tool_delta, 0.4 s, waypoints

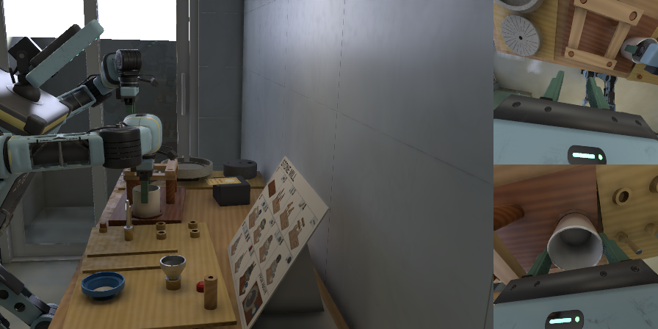R -304 473 1460, -2 100 -1, 12 -1 -99, 83. L -394 277 1675, 0 100 1, 10 1 -99, 44. Base. Camera 1358, 1 24 97, 100 -3 0

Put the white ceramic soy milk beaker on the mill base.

R500500500500500500521 L500500500 B500500500
